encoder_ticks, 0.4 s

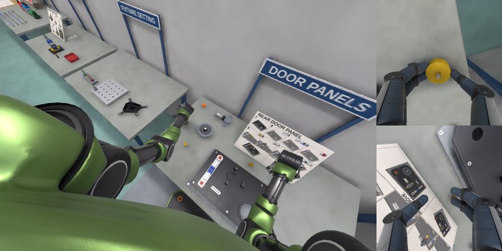R joints 15 -4 109 -20 -70 -150, 475 -363 132, 0 0 -100, -71 70 0, 43, tips 0 -31 145, 12 30 147, -12 30 146. L joints 2 25 54 -35 -54 -119, 648 288 25, 0 0 -100, 67 74 0, 41, tips 0 29 145, 12 -29 147, -12 -29 147. Torso joints 789. Base. Camera 98 25 930, 49 20 -85, 37 -93 0
2221,2006,3285,1825,1251,346,43,0,-31,145,12,30,147,-12,30,146,2067,2327,2661,1647,1439,697,41,0,29,145,12,-29,147,-12,-29,147,789,0,0,2048

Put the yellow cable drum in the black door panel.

2221,2006,3285,1825,1252,346,44,0,-31,146,12,30,147,-12,30,146,2055,2308,2732,1652,1372,700,25,0,14,141,12,-16,144,-12,-15,144,789,0,0,2048
